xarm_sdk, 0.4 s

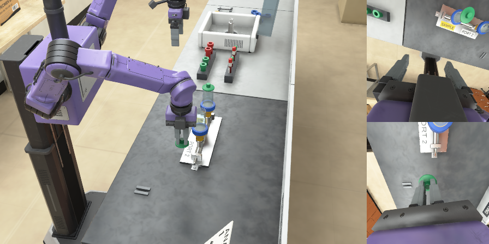R 521 -250 178, 0 0 -100, 100 5 0, 15. L 450 149 350, 0 0 -100, 0 -100 0, 94. Base. Camera 672 -1215 1016, -12 78 -62, 99 14 -2
right.set_servo_cartesian([520.5, -249.7, 178.2, -180.0, 0.2, 92.7])
right.set_gripper_position(133)
left.set_servo_cartesian([449.7, 149.5, 350.0, -179.9, 0.0, 0.0])
left.set_gripper_position(850)
base.move(0.0, 0.0, 0.0)

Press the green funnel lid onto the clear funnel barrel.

right.set_servo_cartesian([553.7, -147.8, 238.4, -180.0, 0.4, 94.4])
right.set_gripper_position(89)
left.set_servo_cartesian([449.7, 150.0, 349.8, -180.0, 0.0, 0.0])
base.move(0.2, 0.0, 0.0)
